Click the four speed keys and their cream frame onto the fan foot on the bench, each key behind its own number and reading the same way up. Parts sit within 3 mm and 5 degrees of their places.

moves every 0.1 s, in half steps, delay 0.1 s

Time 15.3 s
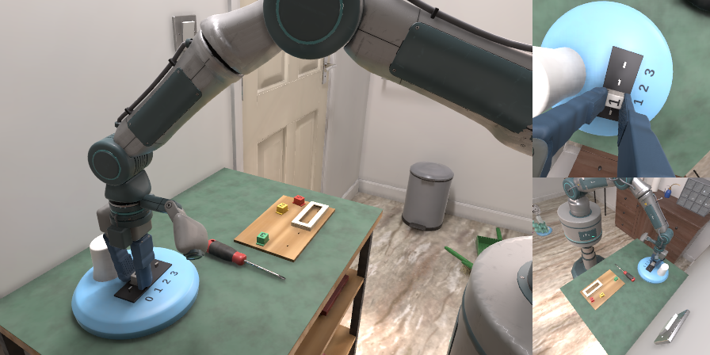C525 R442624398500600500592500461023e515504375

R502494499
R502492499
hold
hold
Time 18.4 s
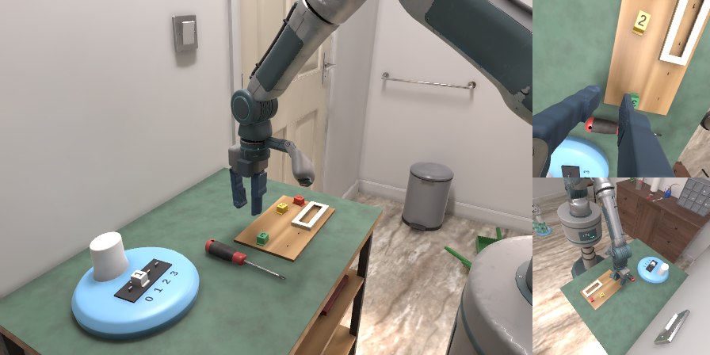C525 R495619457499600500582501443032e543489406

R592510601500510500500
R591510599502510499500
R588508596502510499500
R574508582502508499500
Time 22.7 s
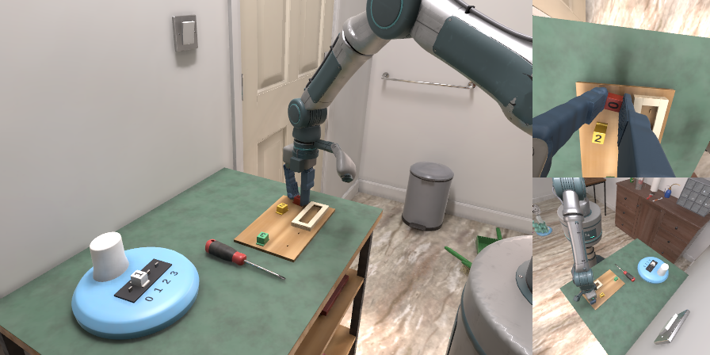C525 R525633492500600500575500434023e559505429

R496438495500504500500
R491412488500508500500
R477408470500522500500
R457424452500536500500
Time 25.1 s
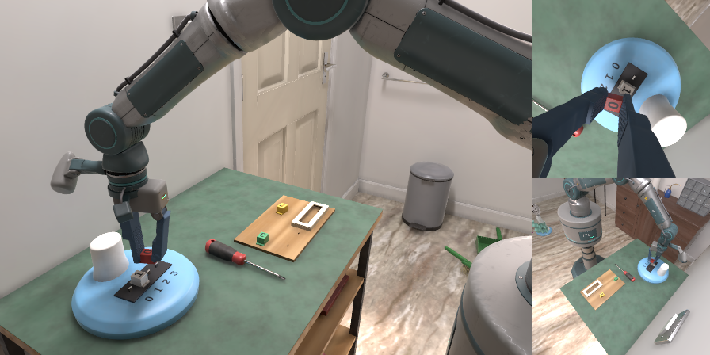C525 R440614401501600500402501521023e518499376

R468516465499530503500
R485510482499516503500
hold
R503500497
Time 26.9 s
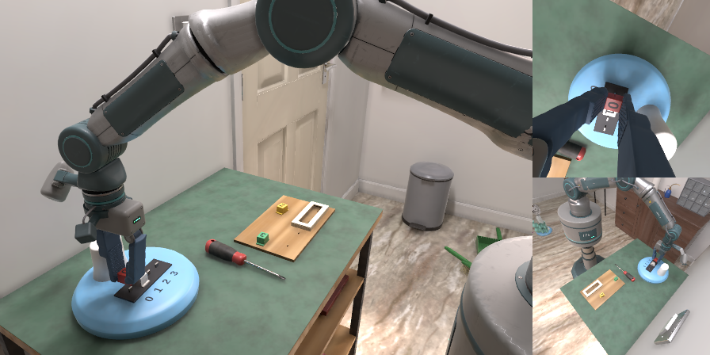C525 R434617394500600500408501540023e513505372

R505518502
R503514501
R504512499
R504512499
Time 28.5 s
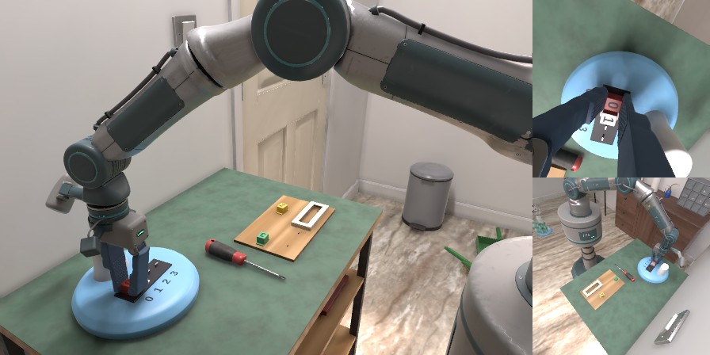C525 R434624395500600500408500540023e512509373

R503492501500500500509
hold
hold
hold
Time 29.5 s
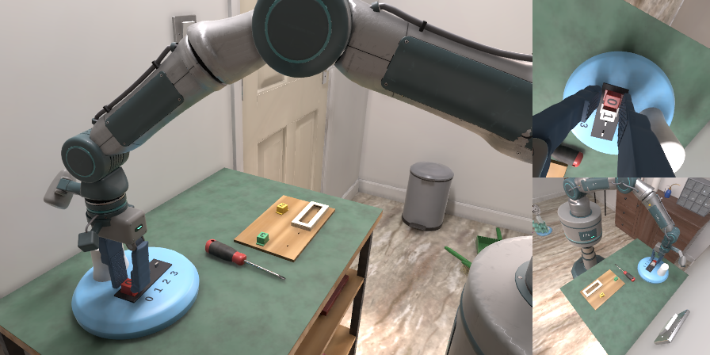C525 R433621395500600500408500540032e512508373

R529474528500486500500
R551488554500476500500
R569492575500468500500
R586496592500460500500
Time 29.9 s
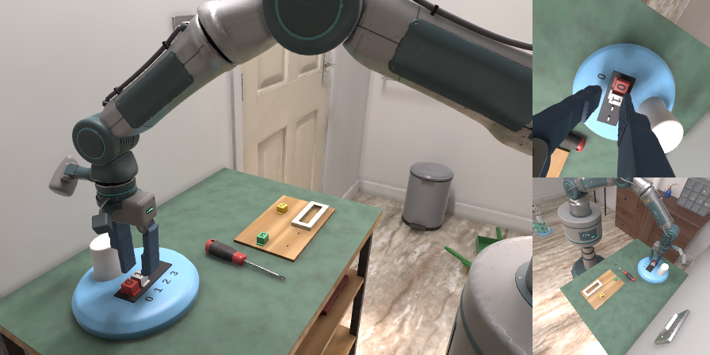C525 R439616401500600500405500531032e516501375

R594496600500456500500
R597500605500454500500
R597502605500454500500
R597506605499454498500
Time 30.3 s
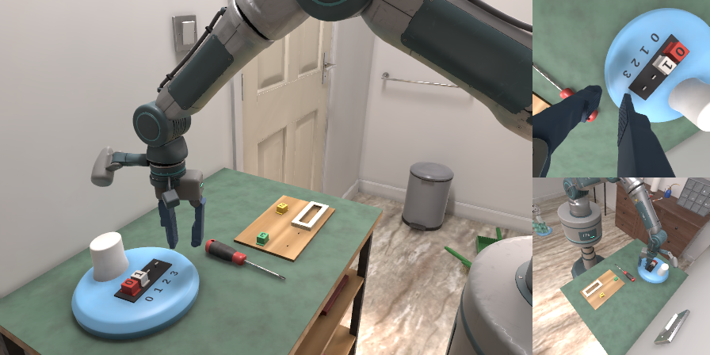C525 R457616421500600500400500501032e525494386

R597508605499454498500
R597510605499454498500
R597508605500454500500
R597510603500454500500
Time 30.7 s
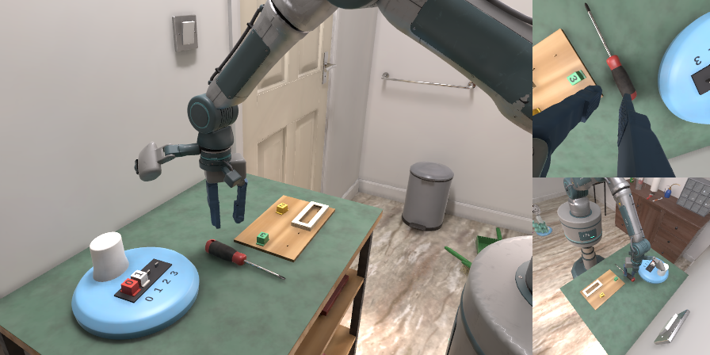C525 R476618442500600500405500468032e534492399

R597510603502454499500
R594512602502454499500
R591510599502456499500
R577510585500462500500
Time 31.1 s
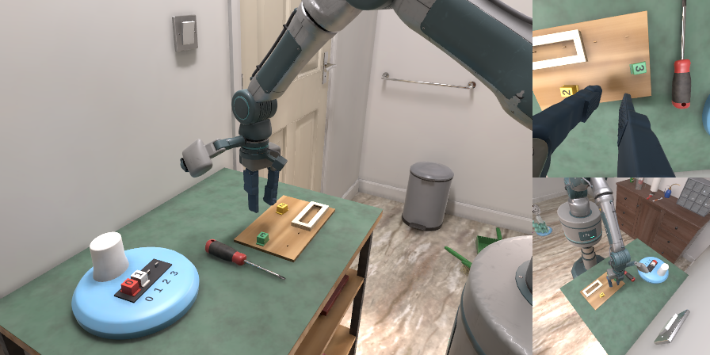C525 R495621464500600500421500439032e544493411

R562510565500470500500
R537508538501482497500
R519506519501492497500
R506502504
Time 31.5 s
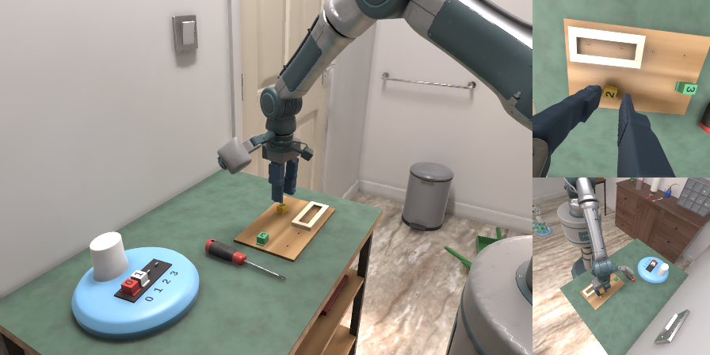C525 R508623478499600500436499423032e551497420

hold
R501498497
hold
hold
hold
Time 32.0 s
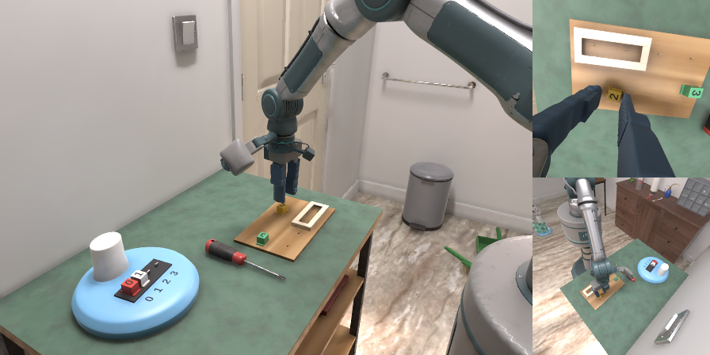C525 R509624479500600500437500423032e551497420

hold
R498498494
hold
hold
hold
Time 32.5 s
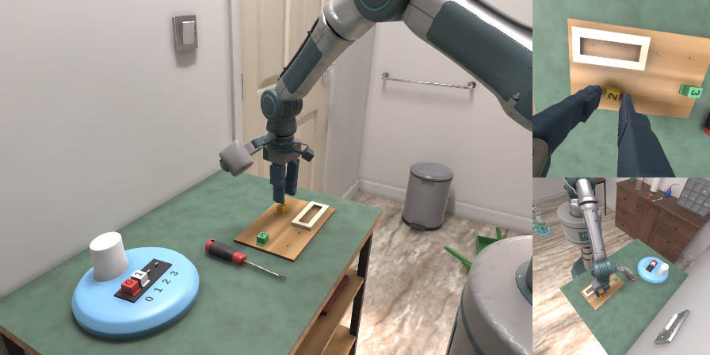C525 R509624479500600500436500423032e551497420

R499504498500498500500
R499512498500496500500
R501522497500496500500
R501528497
R501530497
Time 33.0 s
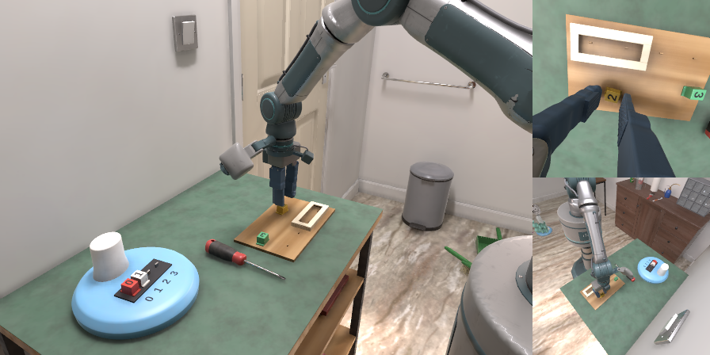C525 R508627479500600500438500422032e550499421

R499526498
R499516498
R501508497
hold
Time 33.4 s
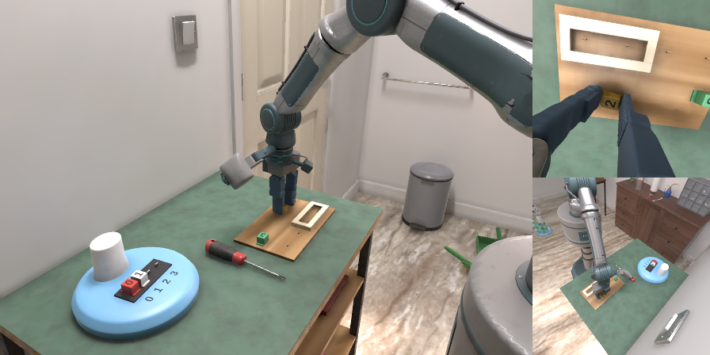C525 R508632479500600500438500421032e549503422

hold
R501498497501498502468
hold
R502496499500500500500
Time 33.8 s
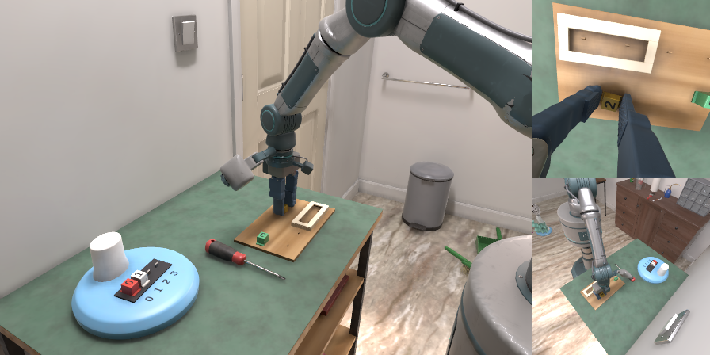C525 R509633479500600500439500421032e549503422

hold
hold
hold
hold
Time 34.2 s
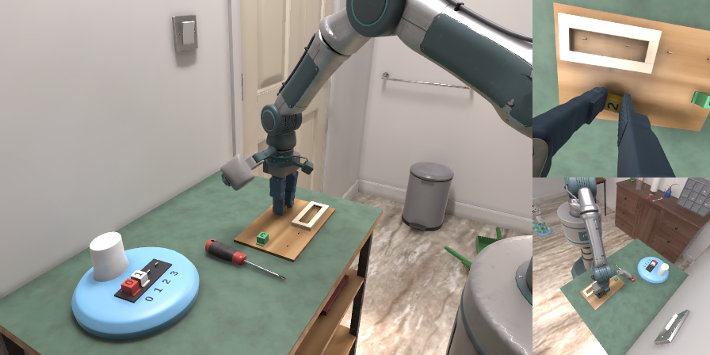C525 R509633479500600500439500421023e549503422

hold
R499488498
R499472496
R498438494500498500500
R493414488500492500500
R477408470500480500500
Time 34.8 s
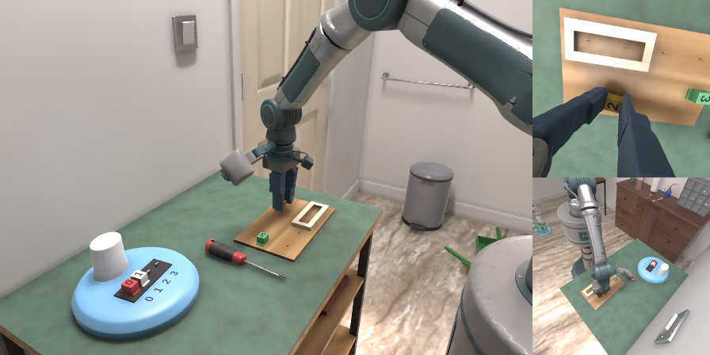C525 R508627478500600500439500421023e550499421

R458426449499466498500
R438456427499450498500
R426480412500438500500
R419494404500432500500
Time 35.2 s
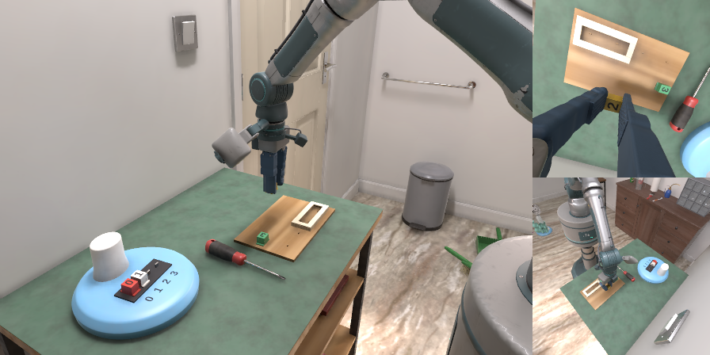C525 R501613469500600500458500409023e549489412

R417496400498430501500
R415498401498430501500
R417498400498430501500
R417498400498430501500
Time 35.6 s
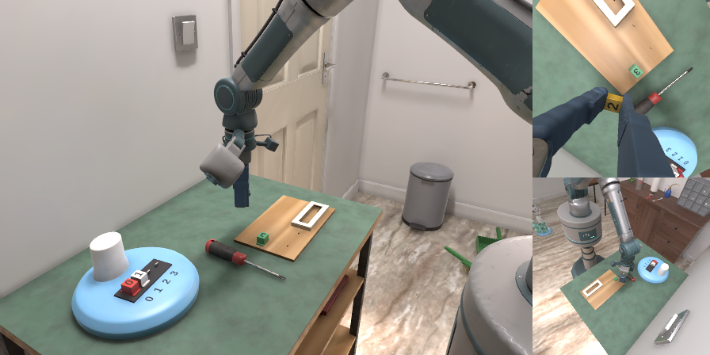C525 R483612450500600501507501400023e539487401

R418498402498430501500
R416498403498430501500
R416498403498430501500
R419502404498432501500
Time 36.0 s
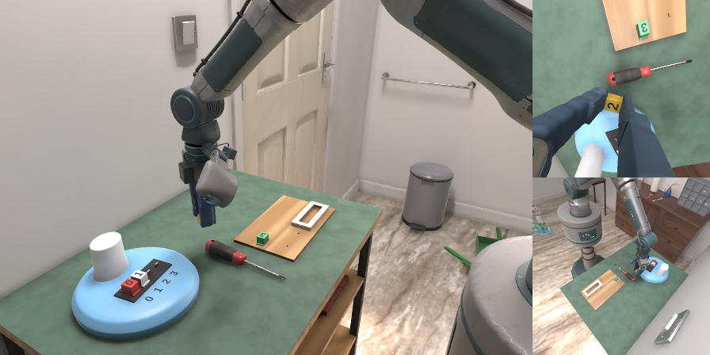C525 R466612430500600500554500416023e530489391

R424506408501436502500
R435516421501444502500
R450520437499456503500
R469518462498472501500
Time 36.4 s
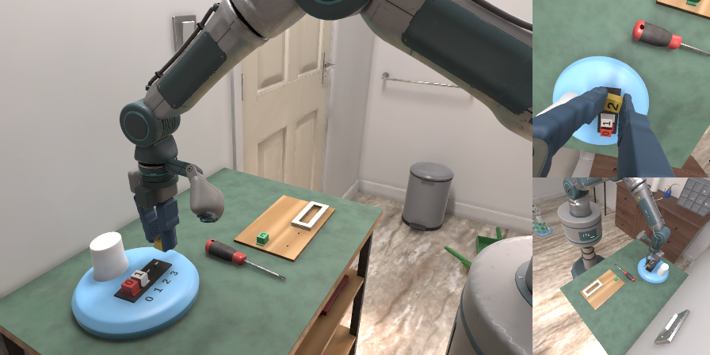C525 R450614411500600501586500449023e522495381

R485510482498486501500
hold
hold
hold
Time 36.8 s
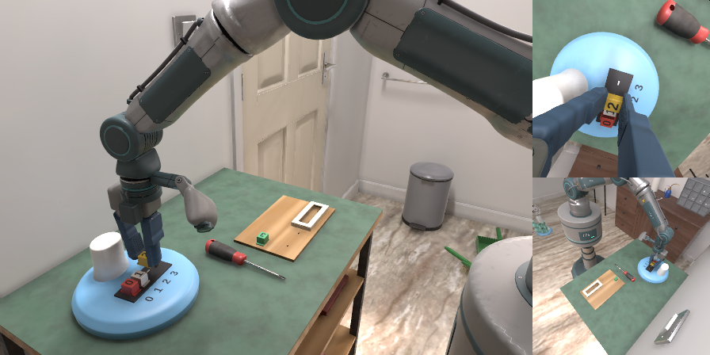C525 R445617406500600500592499461023e518499378

hold
hold
R504496501
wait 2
R503498501
hold
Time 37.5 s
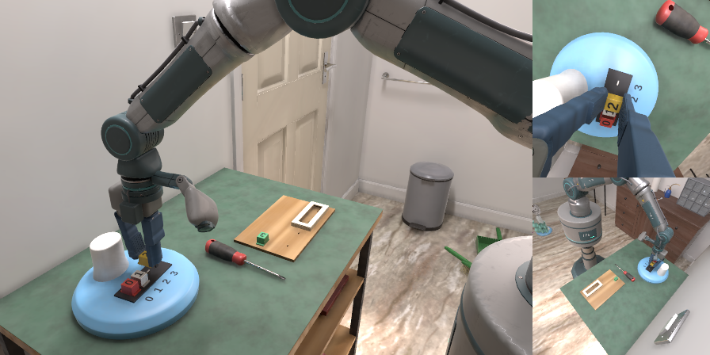C525 R445617406500600500592500461023e519498378

hold
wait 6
R502504499
R501510497501498502500
R503516497
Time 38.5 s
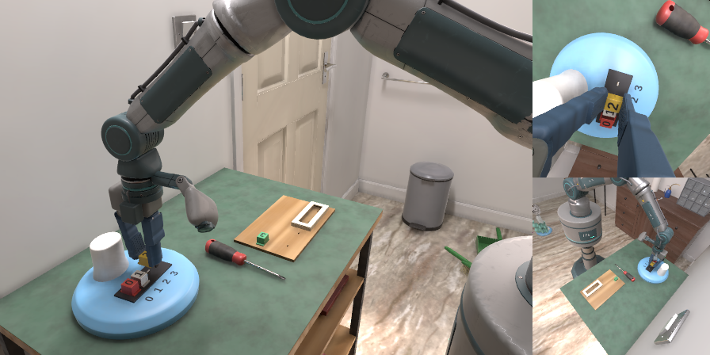C525 R445618406500600500592500461023e518499379

R504514499
R504514499
R502512499
R502514499
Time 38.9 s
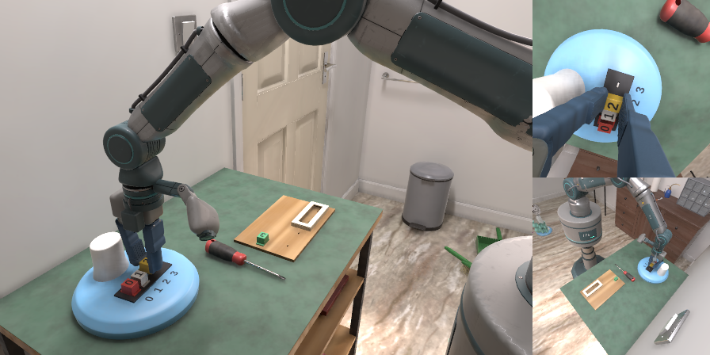C525 R445621406500600500592500462023e518501379

R503514501
R503514501
R504512501
R504512499
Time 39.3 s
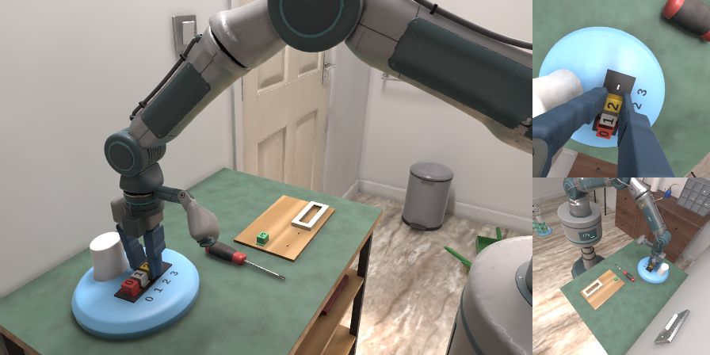C525 R445624406500600500592500462023e517502379

hold
hold
R504502499
R504494499
R504492499
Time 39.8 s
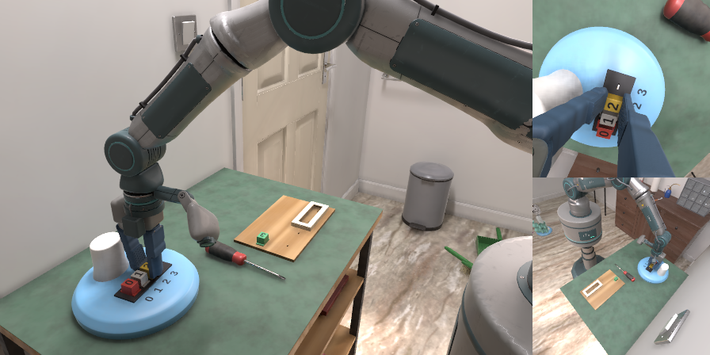C525 R445624406500600500592500462023e517503379

hold
hold
R504492499500500500510
R504492499500500500509
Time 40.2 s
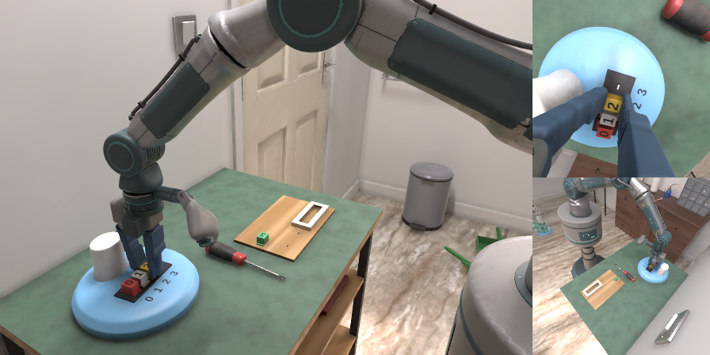C525 R445624406500600500592500462023e517502379

hold
hold
R503498501
hold
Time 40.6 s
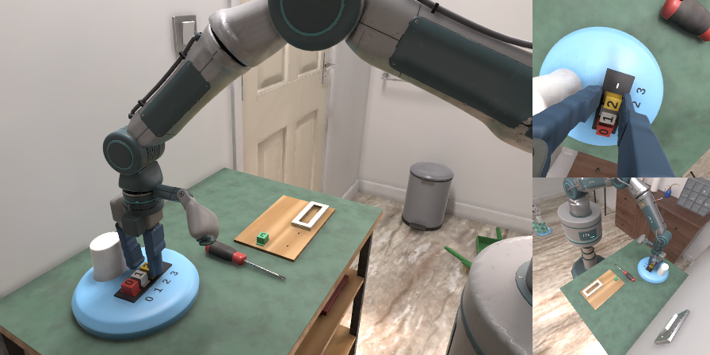C525 R445623405500600500592500462032e517502379

hold
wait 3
R504490499
R506484498
R506470500
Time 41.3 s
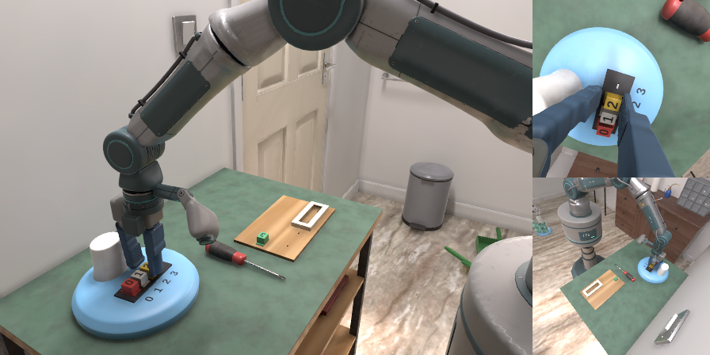C525 R445623405500600500592500462032e517502379

R507460502500504500500
R515462512500514500500
R531476521500526500500
R553488540500548500500
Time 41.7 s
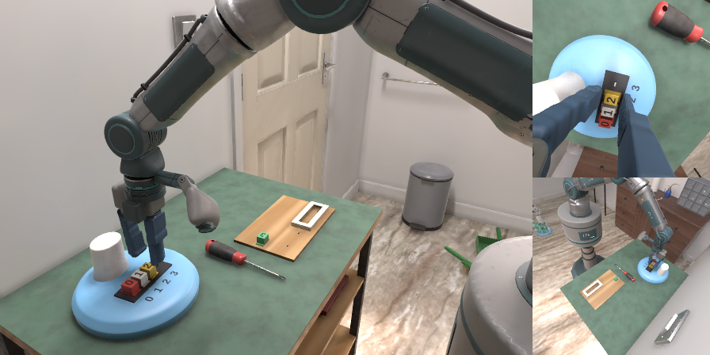C525 R447616407500600500590500456032e519497379

R573494556500568500500
R592498571500584500500
R601502574500594500500
R602506578500598500500
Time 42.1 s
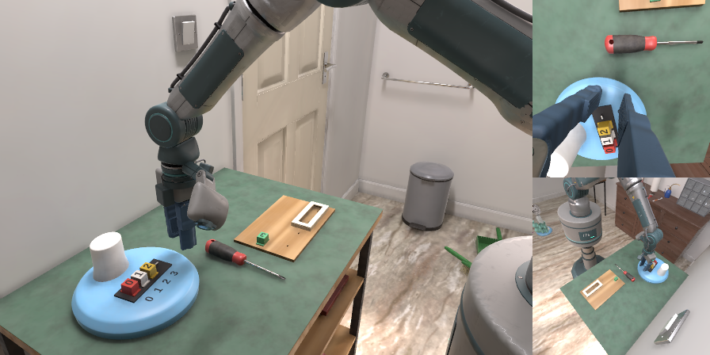C525 R462616419500600500557500418032e526491385

R602510578500596500500
R602516578500594500500
R597518575502592499500
R583518564502578499500
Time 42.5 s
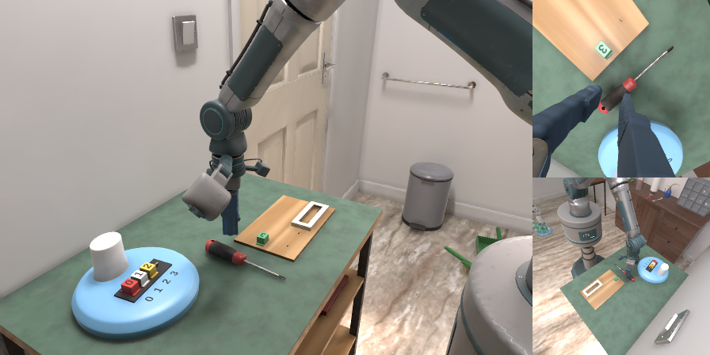C525 R483619435499600500492500400032e535486395

R564518549502560499500
R542514529500538500500
R523510515500520500500
R508506504
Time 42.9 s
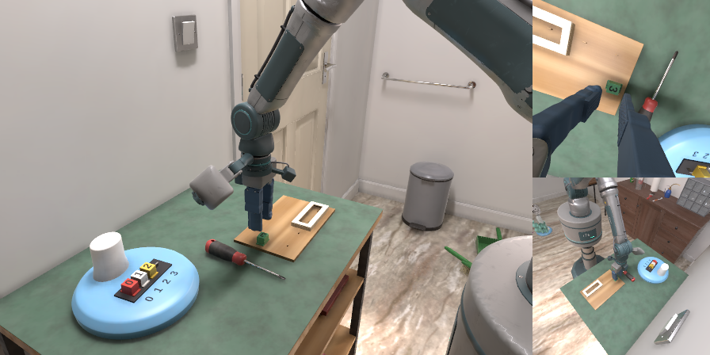C525 R494623444499600499455499411032e541486402

hold
hold
hold
R502498499
hold
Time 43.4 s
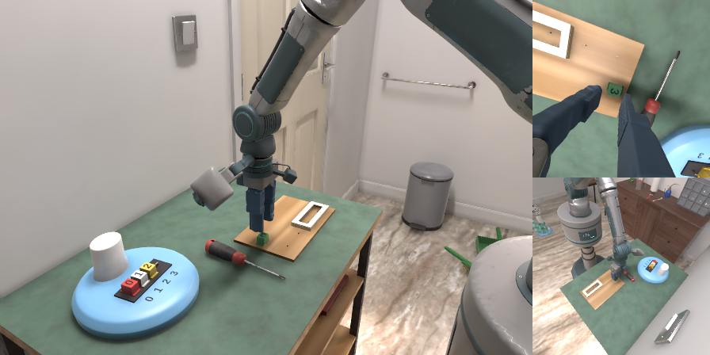C525 R495624444500600500454500411032e541487403

hold
R501498497
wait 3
R502504499
R502512499
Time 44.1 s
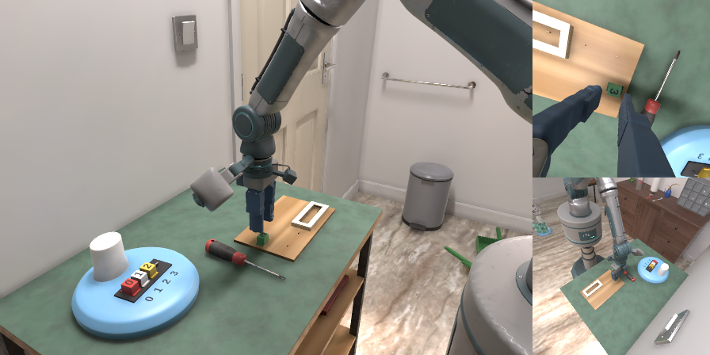C525 R495624444500600500454500411032e541487403

R504524499
R504528499
R504530499
R502524499
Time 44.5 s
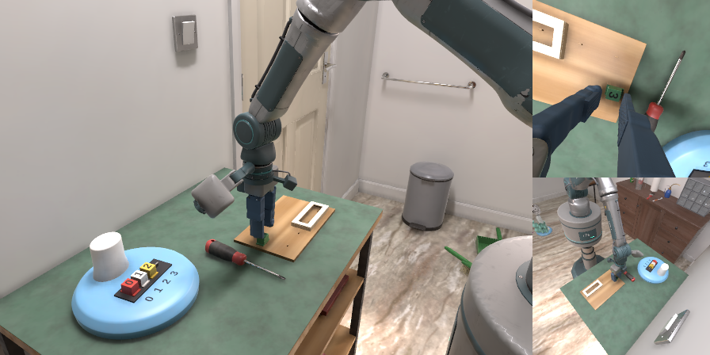C525 R495629444500600500454500411032e540490404

R501518497
R500508500
R500502500
hold
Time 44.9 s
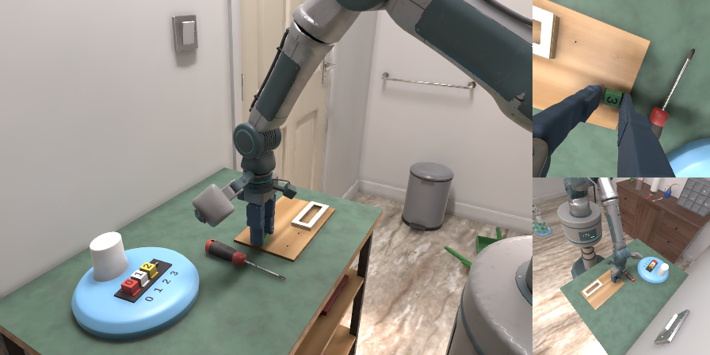C525 R495633444500600500454500411032e538493405

hold
R502496499500500500468
hold
hold
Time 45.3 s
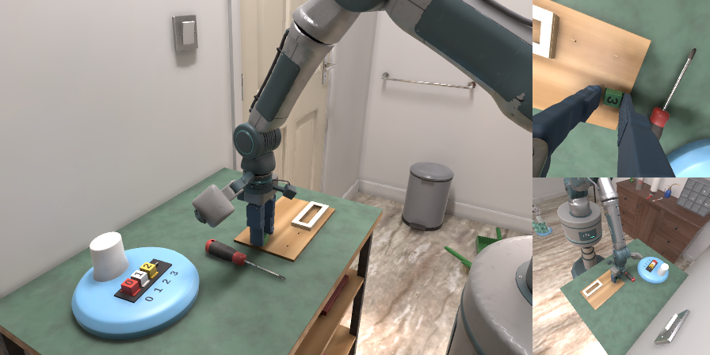C525 R495633444500600500454500411030e538493406

hold
hold
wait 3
R501488497
R501472497
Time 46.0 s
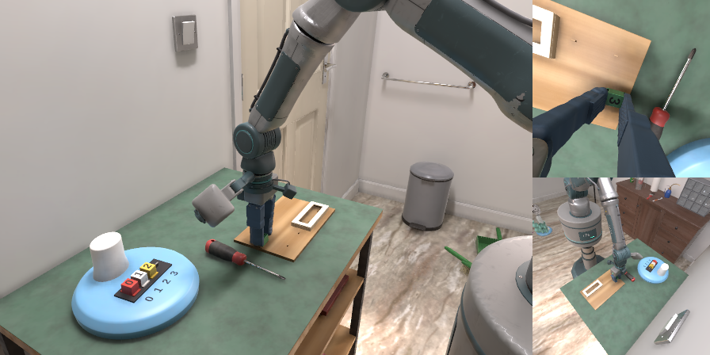C525 R495633444500600500454500411023e538493406

R497438497502504499500
R488412491500510500500
R467410480500528500500
R443428465499548498500
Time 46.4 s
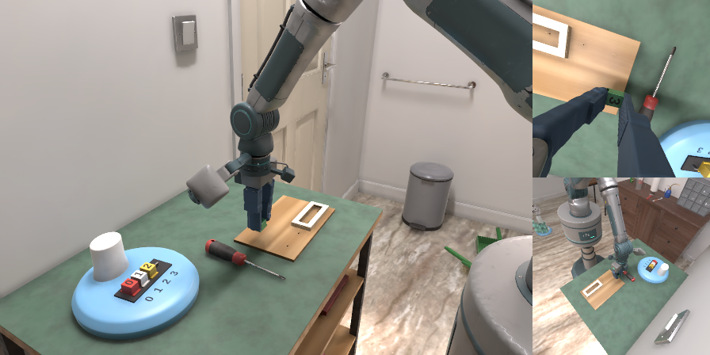C525 R493620443499600500449500414023e541486402

R414458450499570498500
R395480438500584500500
R384496431500594500500
R381498430503596501500
